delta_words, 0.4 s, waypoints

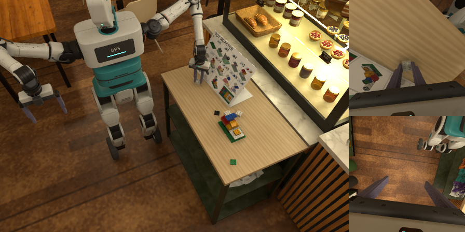R -593 996 763, 0 100 0, 92 0 39, 128. L 138 1332 1302, 0 100 1, -94 0 35, 31. Base. Camera 2146, -1 80 60, 100 2 0

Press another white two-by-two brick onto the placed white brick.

R right 0 L right 7 up 50 near 10 ccw 15 close 31 B500500500
